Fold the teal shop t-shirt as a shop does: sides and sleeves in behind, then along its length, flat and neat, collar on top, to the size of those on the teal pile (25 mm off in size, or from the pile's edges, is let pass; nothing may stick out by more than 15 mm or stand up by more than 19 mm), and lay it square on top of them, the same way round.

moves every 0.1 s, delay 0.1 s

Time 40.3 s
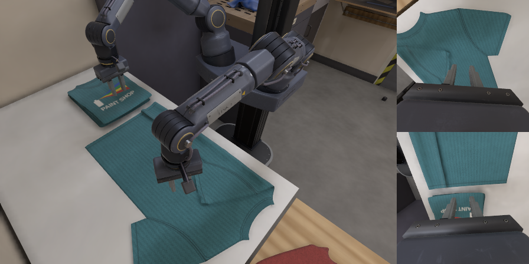C549 R421647430500600500431500427031e449558497 L486647326501600500403501474030e543577379

hold
hold
hold
B504500500
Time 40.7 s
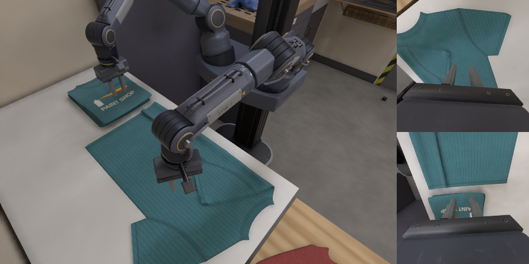C549 R421648430500600500431500427031e449558497 L486647326501600500403501474030e543578379

B513499500
B526498500
L499501499500500500500 B538497500
B547497501
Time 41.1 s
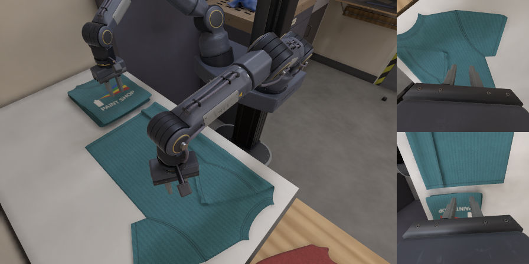C549 R418647426500600500431500427031e445558493 L483647323500600500403500474030e539578375

R500499500 B554496501
B557496501
B557496500
B551496500
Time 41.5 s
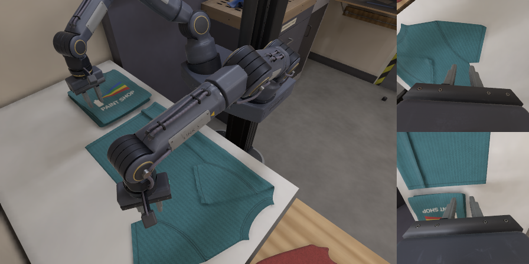C549 R401647411500600500431500427031e429558477 L466647307500600500403500474030e523578360

B546496501
B535497501
B525498500
B512500500
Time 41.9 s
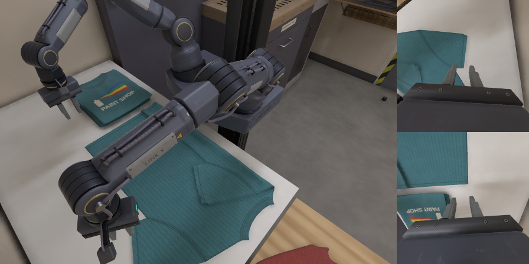C549 R386647397500600500432501427031e414558465 L452647294501600500403501474030e509577347

hold
hold
hold
hold
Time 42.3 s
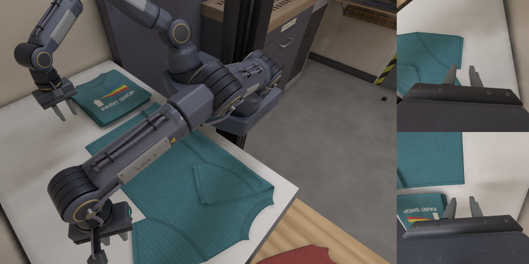C549 R384647395500600500432500427031e412558463 L450647292500600500403500474030e507577345

hold
hold
hold
R502507501 L503507500
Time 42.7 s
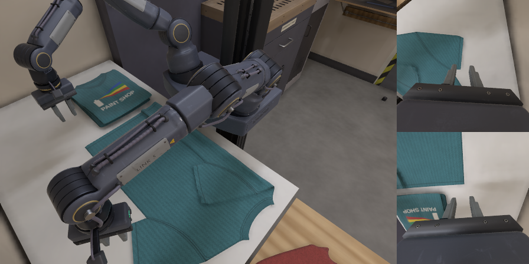C549 R384647395500600500432500427031e412558462 L450647292501600500403501474030e507577345

R503515501 L505515498
R504521500 L506521497
R505523500 L507524498
R506525501 L507525497
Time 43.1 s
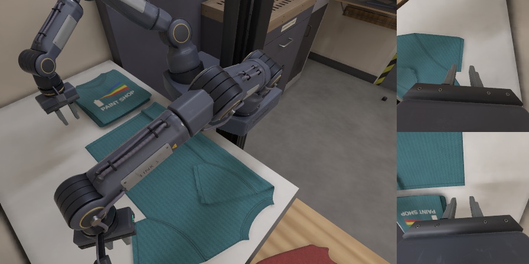C549 R385653395500600500432501427031e411560461 L451653291501600500403501474030e507579344

R506527501 L508527497
R505527501499501501500 L507527497
R504527501 L506527497
R504525500 L505526498
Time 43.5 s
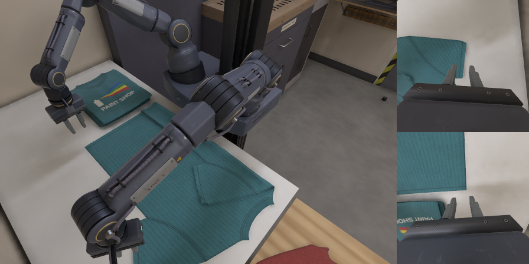C549 R387665395500600500431500427031e409564458 L454665289501600500403501474030e508583341

R503526501 L504525499499500501500
R503524501 L504524499
R502522501 L503521499
R502520500 L502520500
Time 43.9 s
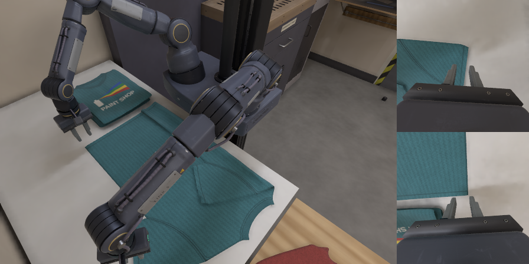C549 R388676395500600500431500428031e407569455 L455676288500600500403500474030e508589339

R501518500500500500500 L502518500500500500500
R502516501 L502516500
R501514501 L502514500
R501511501 L501511501
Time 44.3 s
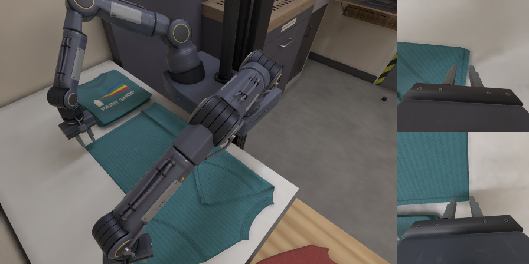C549 R388684395500600500431500428031e405574452 L456684288500600500403500474030e507594338

R501509501 L501508501
R501505500 L501504500
R500501500
hold
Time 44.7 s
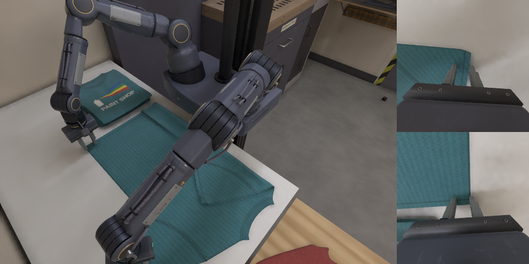C549 R389689395500600500431500428031e404576451 L456688288500600500403500474030e507597338

hold
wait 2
R502500502 L502499502
R503501503 L504501502
R503502503 L505502502
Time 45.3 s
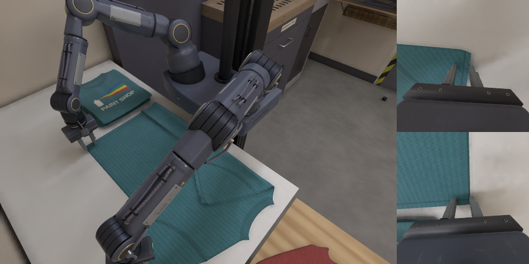C549 R389689395500600500431500428031e404576451 L456688288500600500403500474030e507597338

R502502502 L503502502
R501503501 L501502501
R501503501 L501502500
R501502501 L501503501
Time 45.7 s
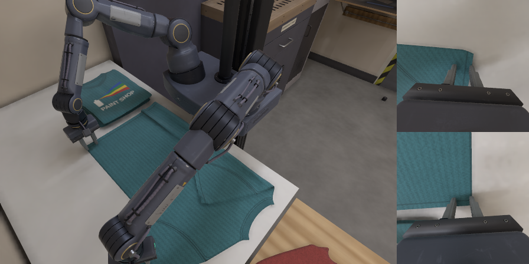C549 R389690396500600500431500428031e404577451 L457690288500600500403500474030e508596338

R501502501 L501503501
R500503501 L501503501
R500503500 L501503501
hold
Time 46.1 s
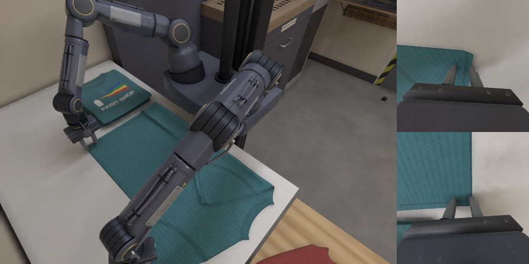C549 R389691396500600500431500428031e404577451 L457691288500600500403500474030e508597338

R501503501
hold
R501502501
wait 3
R501502501500500500496 L501503501500500500496
L502502502
R502502502500500500490 L503502502500500500490
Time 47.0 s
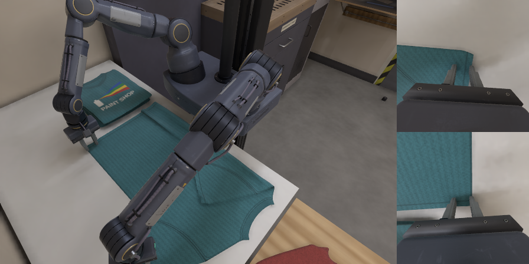C549 R389691396500600500431500428031e404577450 L457691288500600500403500474030e507598338

R503502503 L504502502
R503502503499500500496 L504502502500500500497
R503502504 L505503502
R503502503500500500496 L505502502501500499495
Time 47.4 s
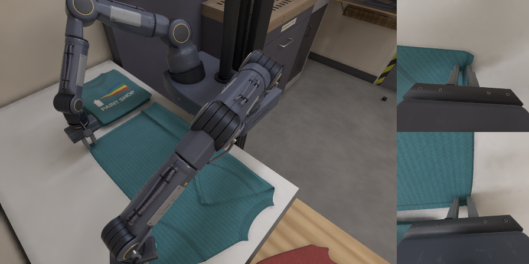C549 R390691396500600500431500428018e404577451 L458691288499600500403499474017e508596337

R503502504 L505502502
R503503503500500500496 L504503502500500500497
R503502504 L505503502
R503502504500500500497 L505502502500500500497
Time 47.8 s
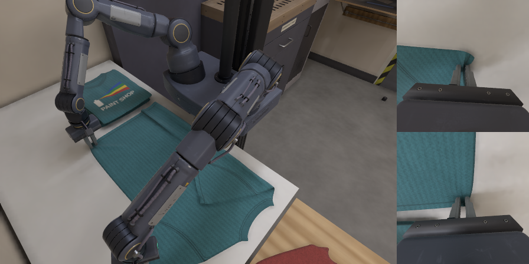C549 R391691397500600500431499427011e404576451 L459691289499600500403499474010e509595337

R503502504 L505502502
R502503503500500500495 L504503502
R502502503
hold
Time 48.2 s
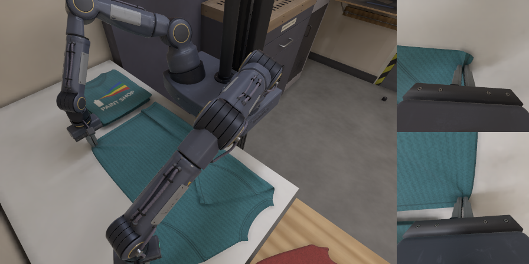C549 R391691398500600499431499427002e404576452 L460691289499600500403499474006e510594337

L503503501501500499490
hold
R501503502 L502502502
hold
